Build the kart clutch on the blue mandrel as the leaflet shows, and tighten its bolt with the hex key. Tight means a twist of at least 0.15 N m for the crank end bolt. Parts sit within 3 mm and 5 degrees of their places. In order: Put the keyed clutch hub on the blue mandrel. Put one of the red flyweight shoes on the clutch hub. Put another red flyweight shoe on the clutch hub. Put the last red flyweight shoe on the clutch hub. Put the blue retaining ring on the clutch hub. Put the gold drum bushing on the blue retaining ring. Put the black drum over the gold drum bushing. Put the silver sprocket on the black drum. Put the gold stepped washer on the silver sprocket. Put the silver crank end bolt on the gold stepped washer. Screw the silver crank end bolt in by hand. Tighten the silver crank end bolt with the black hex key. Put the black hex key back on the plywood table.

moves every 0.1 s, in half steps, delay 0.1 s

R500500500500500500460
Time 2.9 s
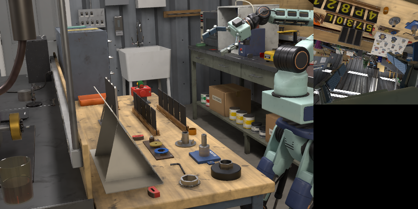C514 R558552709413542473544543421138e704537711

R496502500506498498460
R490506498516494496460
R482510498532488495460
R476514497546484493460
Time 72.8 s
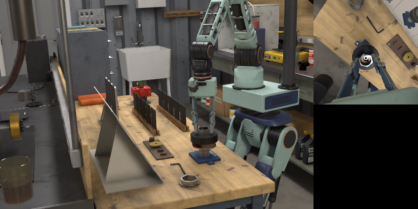C514 R537616610501600500403501524042e573490666

R500508500
R500518500
R500520500
R500518500500500500513
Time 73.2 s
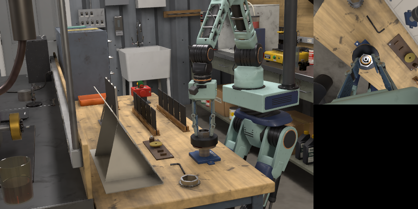C514 R537619610501600501403501524042e573490665

R500510500
hold
hold
hold
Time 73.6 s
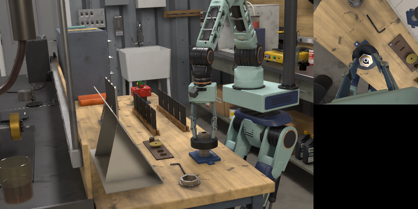C514 R537621610501600501403501524055e572491664

hold
R500480500
R499460496500500500527
R491456475496500501500
R483462449493502503500
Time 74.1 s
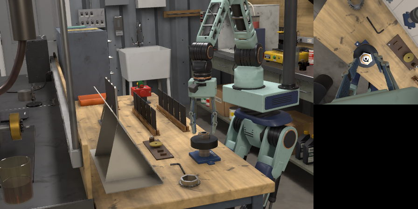C514 R537615609501600500403501524062e573490666

R475480422489504504500
R470502405485504505500
R466514398483502504500
R466516398483502504500
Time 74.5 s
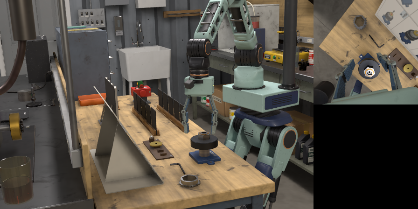C514 R531612591498600491403500526082e571493661

R465516400482504506500
R467520400482504506500
R467526402482504506500
R468532407482502506500
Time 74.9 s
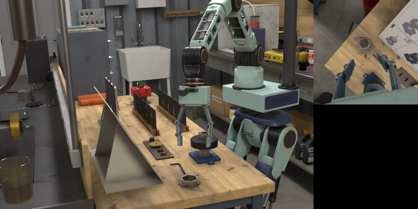C514 R524616569494598479404500529082e566504651

R480546436485502505500
R491560469489502504500
R496552491
R500532498496500501500
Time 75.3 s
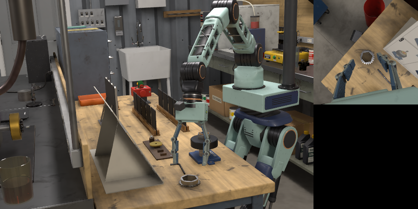C514 R520627557491595472405500530082e562514644

R500516500
hold
hold
hold
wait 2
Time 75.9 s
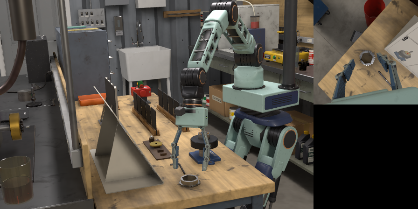C514 R520630557491595470405500530082e561516643

hold
R500512500
R498524500
R496532499
R498534500
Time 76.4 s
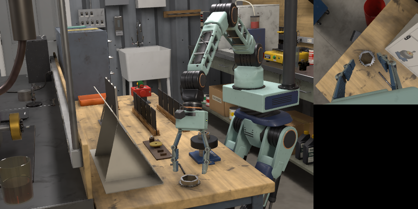C514 R520633557491595470405500530082e561517642

R500528500
R500516500
R500508502
hold
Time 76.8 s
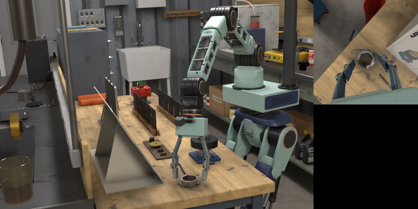C514 R519638557491595470405500530082e560521641

hold
R500500500500500500464
hold
hold
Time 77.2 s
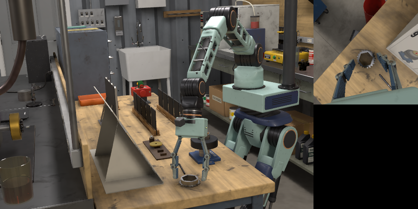C514 R519638557491595470405500530078e560521641

hold
hold
hold
hold
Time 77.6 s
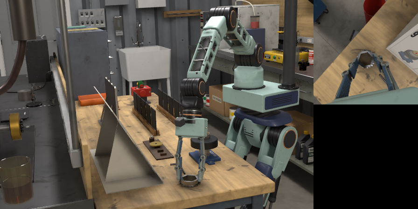C514 R519638557491595470405500530056e560521641

hold
R500480500
R500456500500502500500
R502426509500506500500e527454516
R507410522500508500500
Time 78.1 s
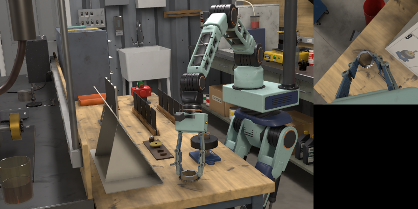C514 R519632557491595470405500531056e560518642

R518416547500512500500
R525432571500518500500
R533454588500520500500
R535470596502520500500
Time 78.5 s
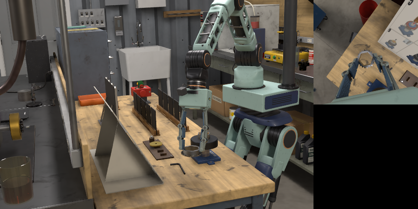C514 R523617567488595470408500540056e569502651

R537478601502520498500
R536482603502520498500
R536486603502520498500
R537488601502520498500
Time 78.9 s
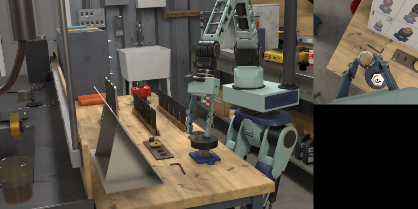C514 R531611592483595473416500555056e579488665

R533490590502518498500
R526496574502514500500
R516508547502510500500
R506518518502506498500
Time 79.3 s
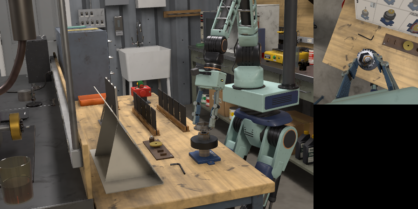C514 R538609610479595475424500565056e587481677

R500514502
hold
hold
hold
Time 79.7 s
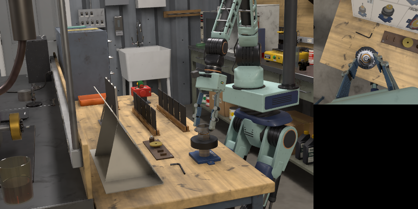C514 R538612611480595476425500566056e587481677

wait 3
R500504500
R500510500
R500512500498500500500
R500508500
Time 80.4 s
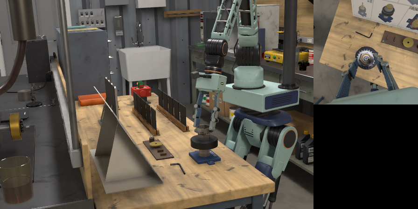C514 R538612611480595476425500566056e587481676

R500508500
R502508500
hold
hold
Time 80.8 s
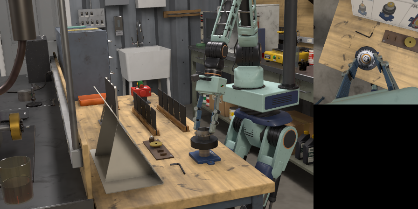C514 R538615611480595476425501566056e586482675

hold
R500508500
R500516500
R500518500
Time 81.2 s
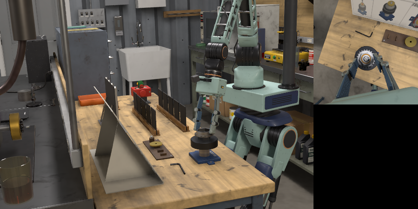C514 R538616611480595476425501566056e585482674

R500514500500500500513
R500508500
hold
hold
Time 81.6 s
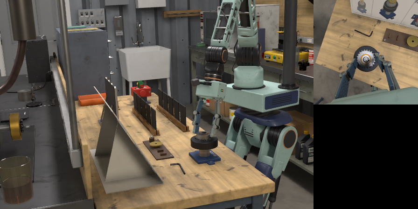C514 R538619611480595476425501566069e584484672

hold
hold
R500480500
R497462503502500500503
R475460521505506497500
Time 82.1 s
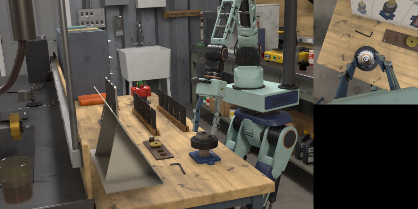C514 R538617611480595476425501566069e585483673

R446472537508514494500
R423490548509520490500
R415506557511522488500
R412514562511524488500
